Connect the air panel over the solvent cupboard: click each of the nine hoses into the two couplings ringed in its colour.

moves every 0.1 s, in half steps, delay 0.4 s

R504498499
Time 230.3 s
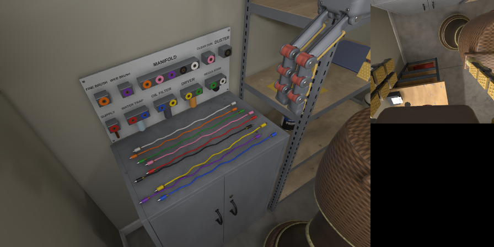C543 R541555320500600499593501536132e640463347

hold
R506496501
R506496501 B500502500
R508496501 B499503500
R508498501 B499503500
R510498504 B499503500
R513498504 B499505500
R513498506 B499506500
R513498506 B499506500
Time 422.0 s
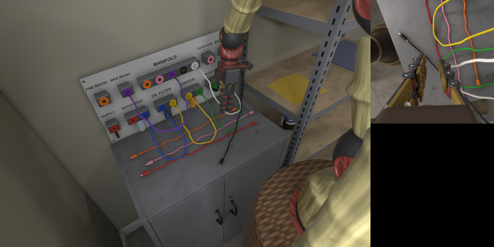C543 R516646422490599493467503594023e539495364

R487546441500464498500
R487546441500462500500
R487546441500462500500
R489548445500466500500
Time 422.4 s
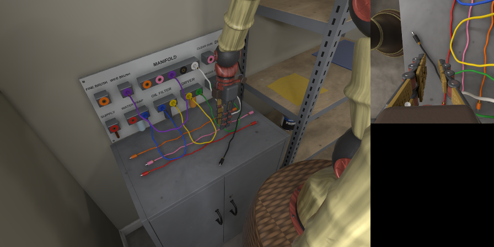C543 R512657410493599490443504582023e534499365

R490548450500470500500
R492546460500476500500
R496540473500484500500
R501532484500492500500
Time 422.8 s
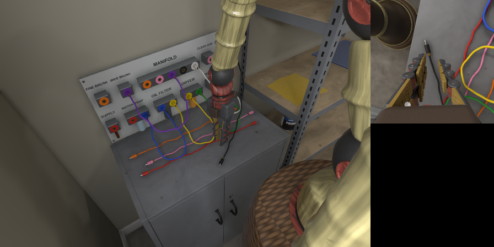C543 R509667398498599490423505563023e528504365

R501520492
R503508496
hold
hold
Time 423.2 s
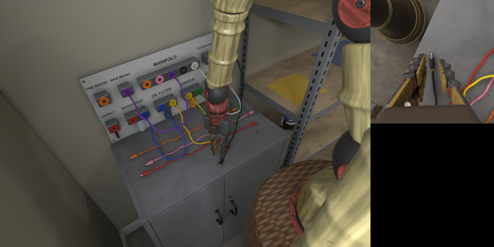C543 R507677391500599489414506550023e523510367

hold
hold
R504498501
hold
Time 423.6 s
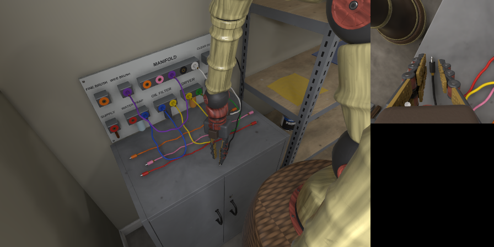C543 R507680390500599489414505550023e523511367

R504498501
hold
hold
R509506508
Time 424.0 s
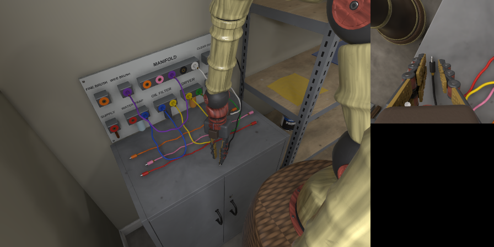C543 R507680390500599489414505550023e523511368

R515516517
R522528528
R523536532502500500500
R520538524
R514534512
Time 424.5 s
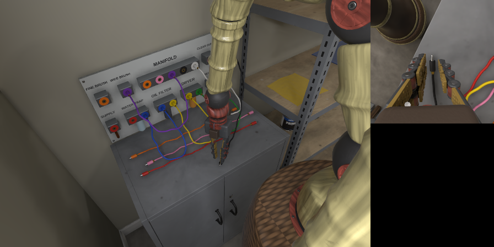C543 R509682392500599489414506550023e523513370

R507526505
R504516499
R502506498
R505506497500500500477
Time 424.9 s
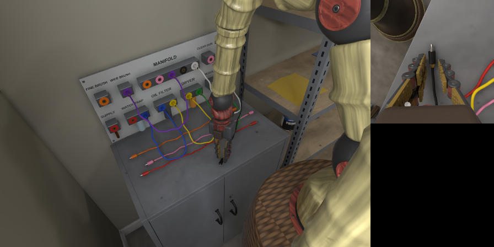C543 R512690398500599489414505550023e525521375

hold
hold
hold
R505504497
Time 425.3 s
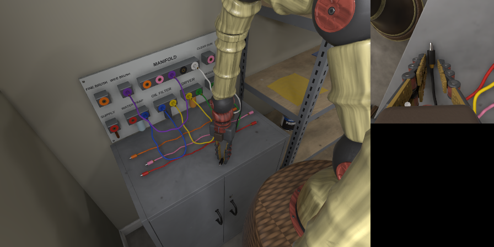C543 R512691398500600491414504550023e525522376

hold
hold
hold
hold
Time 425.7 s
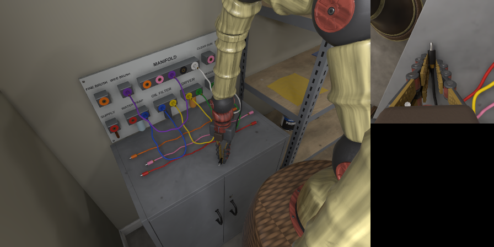C543 R512692398499600490414504550014e525522376

hold
hold
hold
R505500495
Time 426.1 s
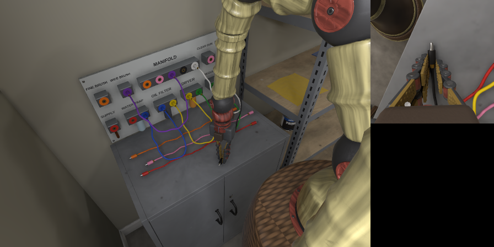C543 R512692398500600490414505550013e525523376

R505496495
R503486496500502500500
R500474502500506500500
R496462510500512500500
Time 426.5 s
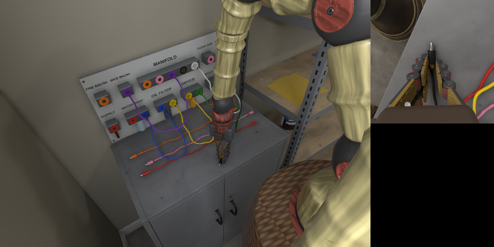C543 R512692398500600490414505550012e525523376

R495454515500518500500
R492452521500526500500
R489452527500532500500
R487452532500536500500
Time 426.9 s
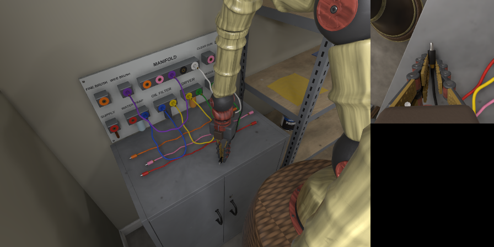C543 R512688399499600490416505554012e526519375

R486452534500538502500
R486454534500540502500
R486454536502540500500
R488454535502540500500
